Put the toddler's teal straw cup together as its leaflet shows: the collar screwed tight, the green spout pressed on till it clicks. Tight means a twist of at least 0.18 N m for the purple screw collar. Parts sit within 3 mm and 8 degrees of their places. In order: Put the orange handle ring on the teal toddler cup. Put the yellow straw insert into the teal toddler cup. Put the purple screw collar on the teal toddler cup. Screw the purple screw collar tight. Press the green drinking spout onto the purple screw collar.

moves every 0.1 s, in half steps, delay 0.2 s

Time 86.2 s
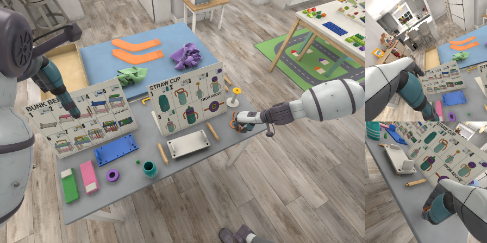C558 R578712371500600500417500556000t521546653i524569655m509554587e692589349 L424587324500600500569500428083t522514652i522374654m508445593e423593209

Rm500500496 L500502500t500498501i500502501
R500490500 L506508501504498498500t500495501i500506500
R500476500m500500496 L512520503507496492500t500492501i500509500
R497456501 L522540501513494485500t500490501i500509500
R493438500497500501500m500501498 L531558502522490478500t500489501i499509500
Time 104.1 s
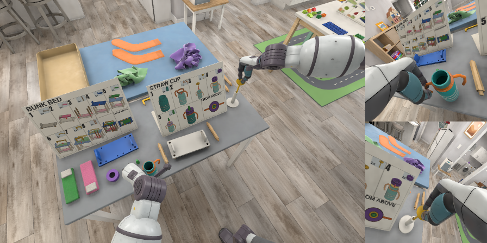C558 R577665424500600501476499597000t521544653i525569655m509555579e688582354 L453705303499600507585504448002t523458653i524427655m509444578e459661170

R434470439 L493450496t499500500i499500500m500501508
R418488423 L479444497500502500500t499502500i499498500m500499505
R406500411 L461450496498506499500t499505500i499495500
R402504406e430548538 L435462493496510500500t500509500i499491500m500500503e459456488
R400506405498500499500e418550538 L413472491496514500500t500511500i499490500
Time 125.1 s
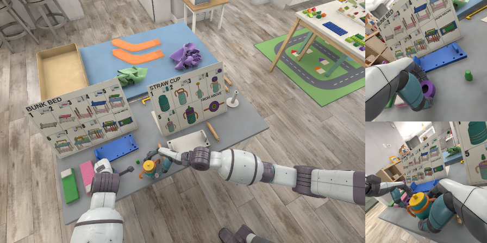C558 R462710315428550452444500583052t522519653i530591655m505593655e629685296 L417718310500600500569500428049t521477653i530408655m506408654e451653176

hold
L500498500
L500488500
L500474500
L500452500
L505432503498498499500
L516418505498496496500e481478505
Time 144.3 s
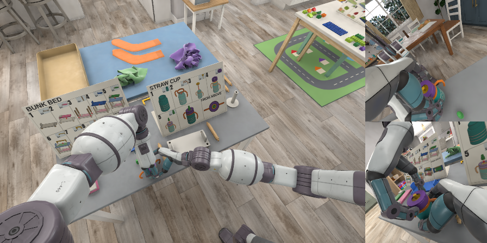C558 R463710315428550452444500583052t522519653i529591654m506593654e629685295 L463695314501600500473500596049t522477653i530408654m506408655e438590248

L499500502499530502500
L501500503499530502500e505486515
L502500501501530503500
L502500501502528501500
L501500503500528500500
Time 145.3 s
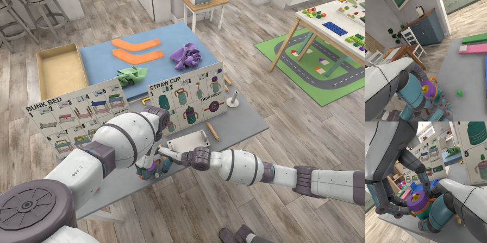C558 R462710316428550452445500583052t522519653i529591654m506592654e629685295 L463695314500600499530501595049t524477653i530407654m506408654e440584253

R499498502500500500500 L499498502500500500500
hold
hold
Lt497474495m501509498
hold
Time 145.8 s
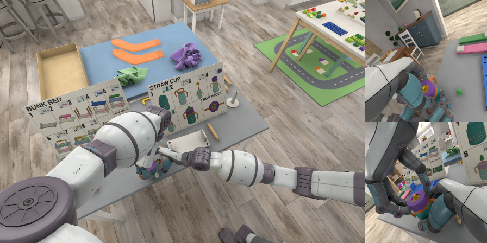C558 R462710316428550453445500584052t522519653i529591654m506592654e629685294 L463695315500600498531502595049t524477653i530407654m506408654e440584253

R498500499500498500500
R500500500500496500500
L500500500500504500500
R500500500500496500500
hold
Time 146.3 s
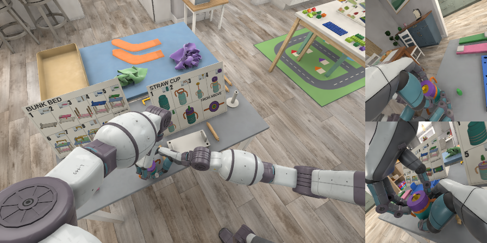C558 R462710316428550452444500583052t522519653i529591654m506592654e629685296 L463695315500600499532502595049t523477653i530407654m506409655e440584253

R500500500
hold
Rt499527495i501485497m500491498 Lt496474494i500517497
hold
Lt497484497i500510498m501505498
Lt500497500i500502500m500501500
L500498500t500501500i500499500m500499500
hold
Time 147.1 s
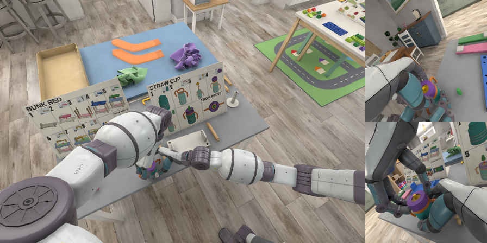C558 R462710316428550452444500583052t523519653i530591654m506592654e629685296 L464695315500600498532502595049t524477653i530407654m506408654e440584253

Lt499500500m500499500
Lt499501500i500499500m500499500
L500496500t499504500i500496500m500496500
L500490500t498508500i500491500m500491500
L500480500t498508500i500491500m501490500
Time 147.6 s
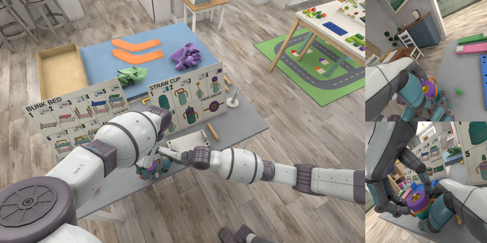C558 R462710316429550451443500582052t522519653i530591654m506592654e629684297 L464695315500600498532502595054t524480654i530405655m505406655e440584253

L498468499500496500500t498505500i500495500m501494500
L497460501500490500500t499493500i500505500m500506500
L495464504501478498500t499488500i500510500m500512500e493482492
L492472507501466498500t500487500i500512500m500512500
L486480508500456500500t500489500i500511500m500511500
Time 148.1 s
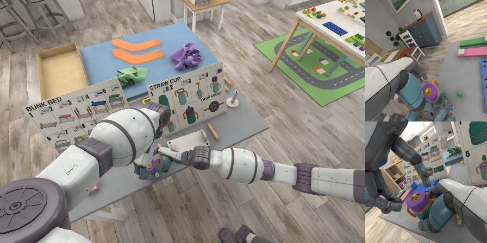C558 R462710316429550451443500582052t521519653i530591654m506593654e629684298 L463687315500600499527501596063t522484654i530400655m506401655e438580251

L483490509498450499500t500490500i500511500m500510500
L483494509500446500500t500491500i500507500m500506500e494514490
L483494509500446500500t500496500i500505500m500505500e494510487
L484490512501446498500t500499499i500501500m500502499e493510484
L485492510501446498500t500495498i500504499m500504499e490512481
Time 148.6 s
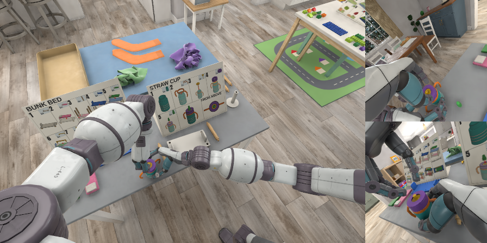C558 R462710316429550451443500582052t521519653i530591654m506593654e629684298 L459683317500600499483501599031t522467654i530416655m506416655e437582248

L483492509500446500500t500499500i500502500m500501500e488512477
L483494509500446500500t500497500i500502500m500501500e486512476
L483492509501446498500t500495499i500503499m500502499e485508473
L483492509503446499500t500501500i499500500m500499500e484506468
Rt502527495i499485497 L483492509503446499500i500499500m500499500e483504465
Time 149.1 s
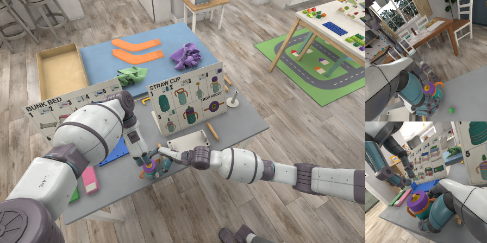C558 R463710316429550451443500582052t521519653i530591654m506593654e629684298 L455681320500600499437501578024t522464653i530419654m506419654e434585242

L485492510501446498500e482506464
L483492509501446498500e481504461
L483494509503446499500e480502458
L482490511503446499500e480498454
L484492507501446498500e480500454
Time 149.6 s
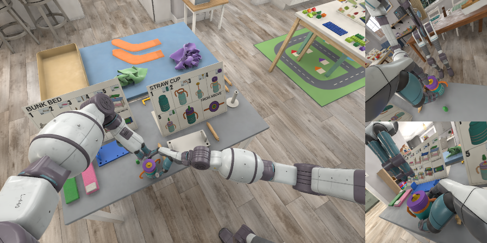C558 R463710316429550451443500582052t522519653i530591654m506593654e629684298 L451679322500600499407501537026t522465653i530419654m506419654e429586233

L484494507503448499500e481500452
L483494509502448501500e482496451
L483496509502446501500e482494451
L489506507503446499500e485498450
L487516506503446499500e487500451
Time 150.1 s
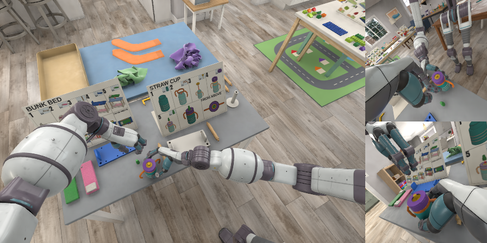C558 R462710316429550451443500582052t522519653i530591654m506593654e629684298 L447677325500600499401500487026t522465653i530419654m506419654e425585221

L487530506503446499500e490504457
L493548505503446499500e491512463
L493554505502446501500e492512465
L494560503502446501500e494508474
L494558503503450502500e497502482
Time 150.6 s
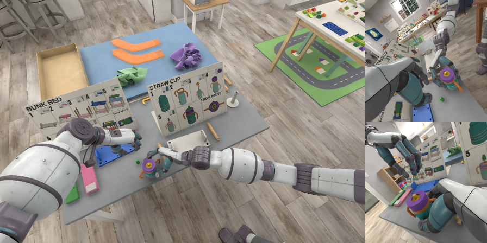C558 R463710316429550451443500582052t522519653i530591654m506593654e629684298 L444685327501600499420500440026t522465653i530419654m506419654e422586212

L493550505503454502500e498492492
L496542502502462501500e499488502
L499532502502476501500e500490504
L499514502503486502500e501490503
L500506500e500494500
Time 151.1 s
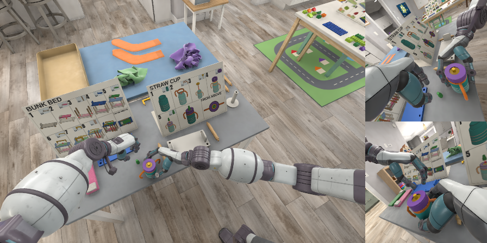C558 R463710316429550451443500582052t522519653i530591654m506593654e629684298 L442698328501600499452500412026t522465653i530419654m506419654e422585211

Le500498500
hold
hold
hold
hold
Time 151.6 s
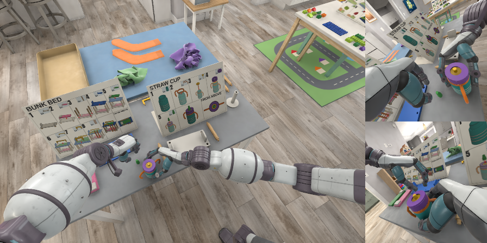C558 R462710316429550451443500582052t522519653i530591654m506593654e629684298 L442699328500600501455501411026t522465653i530419654m506419654e422584211

L504506498
L507514495
L514528492498498499500
L517536491
L514542492
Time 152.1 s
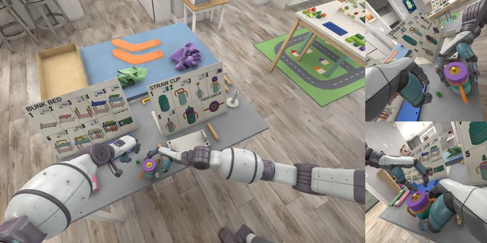C558 R463710316429550451443500582052t522519653i530591654m506593654e629684298 L443702328500600500455500411026t522465653i530419654m506419654e422585211

L511542493e504518509
L507538495
L503530499
L500522500
L500514500
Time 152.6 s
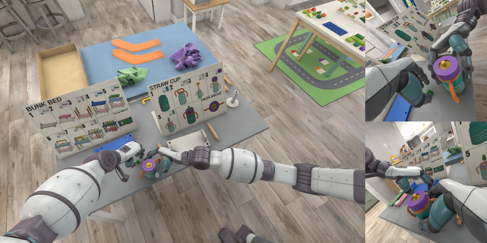C558 R462710316429550451443500582052t522519653i530591654m506593654e629684298 L446712326500600500456500410026t522465653i530419654m506419654e423591213

hold
hold
Lt500499500m500501500
Lt500495500i500504500m500504500
hold
Lm500504500
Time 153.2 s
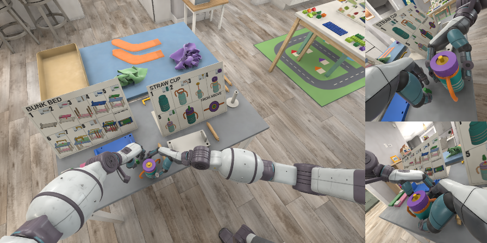C558 R462710316429550451443500582052t522519653i530591654m506593654e629684298 L446714326500600500456500410024t522464653i530419654m506420654e424593213

Lt500496500i500504500m500504500
Li500504500m500504500
Lt500496500i500504500m500504500
Lt499496500i500504500m500505500
Lt499496500i500504500m500505500
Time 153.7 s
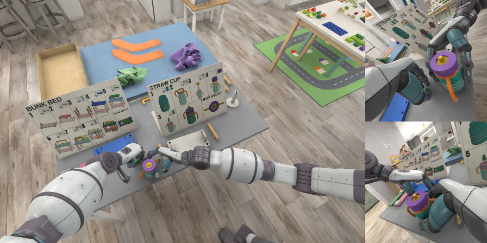C558 R462710316429550451443500582052t522519653i530591654m506593654e629684298 L446714326500600500456500410011t522458653i530426654m506427654e424592213

Lt500496500i500504500m500505500
Lt500496500i500504500m500505500
Lt500501500i500504500m500499500
L500502500i500505500
Lt500497499i500501500m500502499
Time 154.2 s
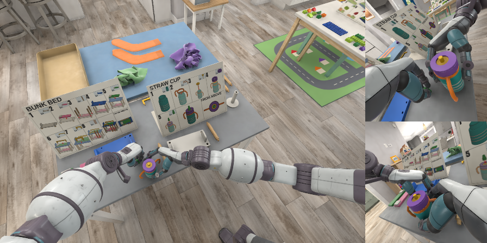C558 R463710316429550451443500582052t522519653i530591654m506593654e629684298 L446714326500600500456500410003t522455654i530431655m506431655e424592213

Lt500492498i500501499m500504499
Lt500493498
Li500503499m500504499
Lt500494499
hold
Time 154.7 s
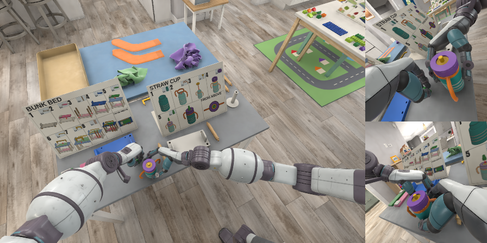C558 R463710316429550451443500582052t522519653i530591654m506593654e629684298 L446715326500600500456500410001t522453653i530432654m506431655e424593213

hold
Lt500494498i499503499m501504498
L500500500t500493497i499504498m501505497
L500492500t500492497
L500482500t500494498i500503499m500505498
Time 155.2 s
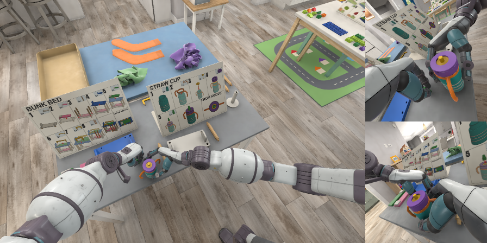C558 R463710316429550451443500582052t522519653i530591654m506593654e629684298 L446714326500600500456500410000t522453653i530433654m506431655e424592213

L499462502t500495499i500501500
L502446501i500502499m500504498e493454496
L506430497500502500500t499495499e492444491
L511420493500504500500t499494498e490444481
L522420482501508498500e490450469
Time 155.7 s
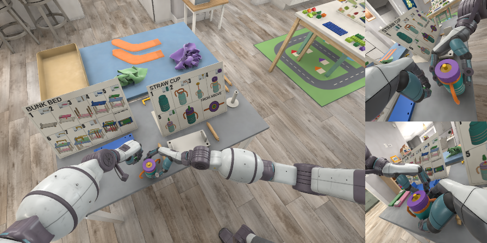C558 R462710316429550451443500582052t522519653i530591654m506593654e629684298 L446703326500600500455500410000t522453653i530433654m505432655e422583212

L533424475502510497500m501505498e491456463
L545434466503512495500t499493498i500503499e492464458
L553446461503514495500
L553464461502514497500
L545474466504512498500
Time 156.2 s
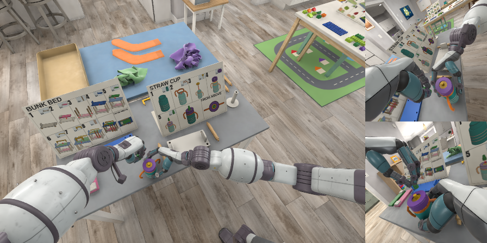C558 R463710315429550451443500582052t522519653i530591654m506593654e629684298 L456684318502600503447504415000t522453653i530433654m506431655e420571202

L533490475501508498500m500506497
L521498484501506498500
L510500494t499494498
Lt499496499i500501500m501505498
hold
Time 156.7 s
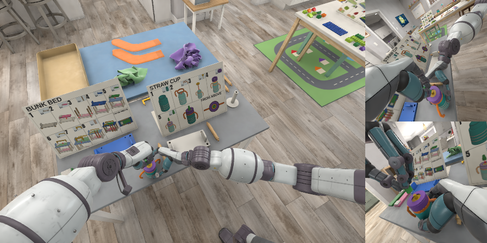C558 R463710316429550451443500582052t522519653i530591654m506593654e629684298 L464681312503600505441506419000t522452653i530433654m505432655e419571196

L500502500498500499500
hold
L500500500
hold
hold
L502504501t499494498m500506497
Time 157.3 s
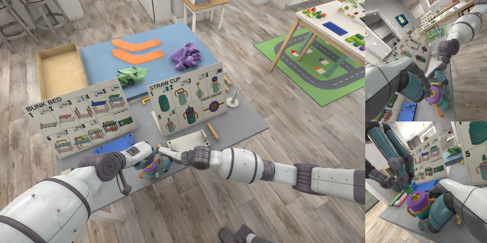C558 R462710316429550451443500582052t522519653i530591654m506593654e629684298 L464681312504600504441506419000t522453653i530433654m506431655e419571196

L502508504e500500507
L502510504e501500510
L502510504i499502499m501506497e500502507
Le500502504
Lt498494498
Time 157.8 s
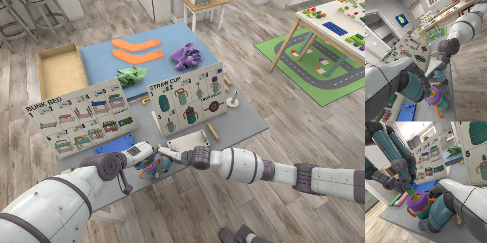C558 R462710316429550451443500582052t522519653i530591654m506593654e629684298 L464683313504600504441506419000t522453653i530433654m505432655e419571198

hold
Lt498495499i500501500m501505498
hold
hold
hold
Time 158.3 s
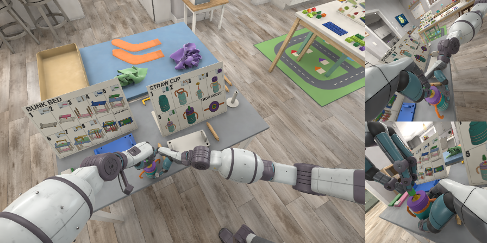C558 R462710316429550451443500582052t522519653i530591654m506593654e629684298 L465683313504600504441506419000t521453653i530433654m506431655e419571198

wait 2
L502502501
L502504501
L500508500
L500508500
L500508500
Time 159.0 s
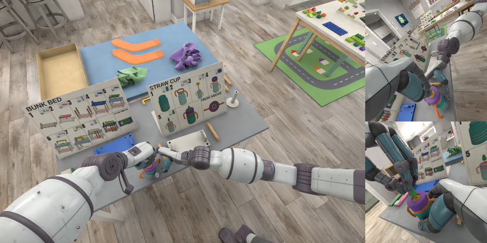C558 R463710316429550451443500582052t522519653i530591654m506593654e629684298 L465684313504600504441506419000t521453654i530433654m506431655e419572199

L500500500t499494498m500506497
hold
hold
hold
hold
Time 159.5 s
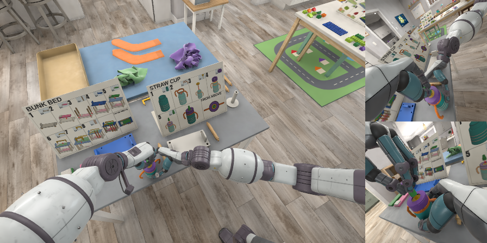C558 R463710316429550451443500582052t522519653i530591654m506593654e629684298 L465684313504600504441506419000t521453653i530433654m505431655e419572199

hold
L500498500
L500496500
L498494499
L498496499
hold
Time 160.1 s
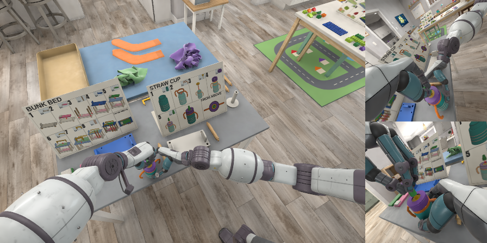C558 R462710316429550451443500582052t522519653i530591654m506593654e629684298 L465684313504600504441506419000t521453653i530433654m505431655e419572198

hold
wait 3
L500502500
L500504500
L500508500
L500508500
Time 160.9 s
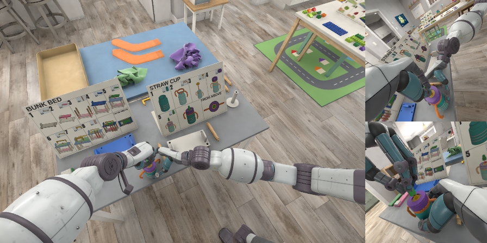C558 R463710316429550451443500582052t522519653i530591654m506593654e629684298 L464684313504600504441506419000t521453653i530433654m505431655e419572198

L500508500
L500508500
L500508500
Lt498494498
hold
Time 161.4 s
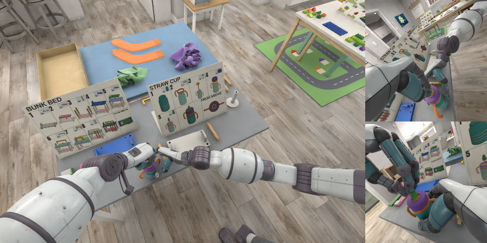C558 R462710316429550451443500582052t522519653i530591654m506593654e629684298 L464686313504600504441506419000t521453653i530433654m505431655e419574199

hold
L500502500i500502499m501507496
L500506500
L500508500t498493497
L500508500
L500510500
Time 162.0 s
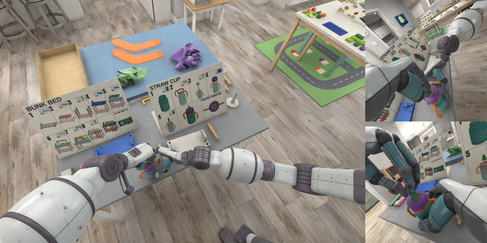C558 R462710316429550451443500582052t522519653i530591654m506593654e629684298 L464687313504600504441506419000t521453653i530434654m506431655e419575199

L501512498
L501514498
L501516498
L501516498
R499500502 L500500500
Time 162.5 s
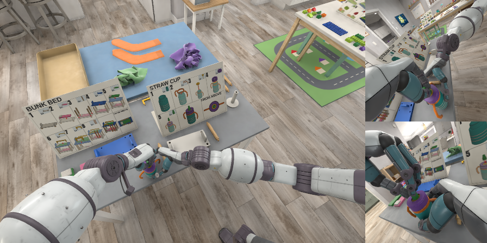C558 R462710315429550451443500582052t522519653i530591655m506593654e629684298 L464688314504600505441506419000t521453653i530434654m506432654e419576199

R499500502
L500500500500500500500
hold
hold
hold
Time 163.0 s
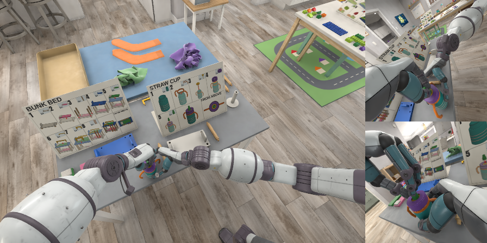C558 R462710316429550451443500582052t522519653i530591655m506592654e629684298 L464688313504600505441506419000t521453653i530434654m506432654e419575199

hold
L500498500
L501496498
hold
L500496500
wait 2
